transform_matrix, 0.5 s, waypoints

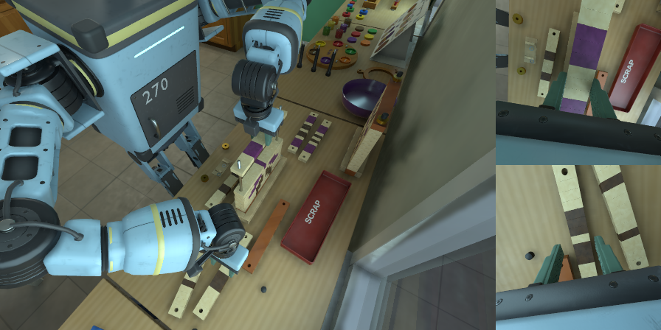R 463 -304 81, 0 -20 -98, -100 1 0, 48. L 404 2 268, -1 20 -98, 100 0 -1, 35. Base. Camera 600 -377 733, -31 49 -81, 86 51 -2
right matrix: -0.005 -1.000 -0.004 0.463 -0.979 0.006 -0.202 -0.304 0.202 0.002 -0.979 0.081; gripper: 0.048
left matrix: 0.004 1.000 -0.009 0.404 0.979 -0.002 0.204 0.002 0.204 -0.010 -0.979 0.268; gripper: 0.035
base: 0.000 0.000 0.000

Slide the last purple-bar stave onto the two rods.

right matrix: 0.004 -1.000 -0.007 0.463 -0.981 -0.003 -0.194 -0.304 0.194 0.008 -0.981 0.081
left matrix: 0.002 1.000 -0.010 0.405 0.979 0.000 0.204 0.003 0.204 -0.010 -0.979 0.216; gripper: 0.001
base: -0.001 0.000 0.000
